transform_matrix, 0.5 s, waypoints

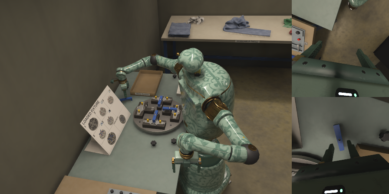R 476 -512 893, -2 0 -100, -8 -100 1, 42. L 341 451 1045, 0 0 -100, -94 34 0, 110. Base. Camera 656 1178 2126, -16 -78 -61, -96 27 -9
right matrix: 0.997 -0.075 -0.016 0.476 -0.075 -0.997 -0.005 -0.512 -0.016 0.006 -1.000 0.893; gripper: 0.042
left matrix: -0.343 -0.939 0.003 0.341 -0.939 0.343 0.002 0.451 -0.003 -0.002 -1.000 1.045; gripper: 0.110
base: 0.000 0.000 0.000

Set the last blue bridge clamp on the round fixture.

right matrix: 0.996 -0.093 -0.007 0.478 -0.093 -0.996 -0.005 -0.509 -0.007 0.005 -1.000 0.844
